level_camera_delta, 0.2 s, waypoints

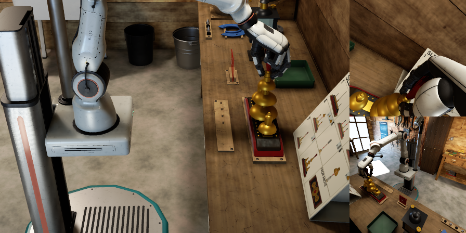R 307 802 1434, 0 100 1, 99 0 -13, 15, tips 20 48 176, 34 83 178, 8 85 177, -15 61 80, -31 59 72. Base. Camera 1040, -1 57 82, 100 1 0

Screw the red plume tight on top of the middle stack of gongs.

R500499501499527501485t503518494i498491497m500491496r500501500l501500500 B500500500
